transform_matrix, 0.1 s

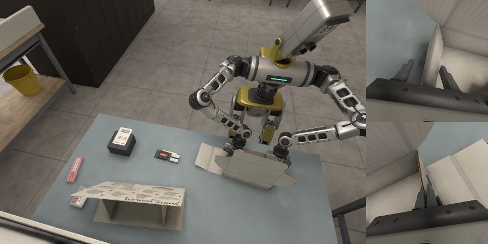R 440 -166 24, 52 -21 -83, -36 -93 1, 3. L 453 56 35, 48 -6 -87, -12 -99 0, 66. Base. Camera 939 -297 1008, -59 -14 -79, -21 98 -1
right matrix: 0.774 -0.356 0.523 0.440 -0.291 -0.934 -0.206 -0.166 0.562 0.007 -0.827 0.024; gripper: 0.003
left matrix: 0.868 -0.116 0.483 0.453 -0.100 -0.993 -0.059 0.056 0.487 0.003 -0.873 0.035; gripper: 0.066
base: 0.000 0.000 0.000

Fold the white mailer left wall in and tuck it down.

right matrix: 0.767 -0.356 0.533 0.442 -0.291 -0.934 -0.206 -0.166 0.571 0.002 -0.821 0.016; gripper: 0.014
left matrix: 0.870 -0.116 0.480 0.454 -0.102 -0.993 -0.056 0.056 0.483 0.000 -0.876 0.034; gripper: 0.026
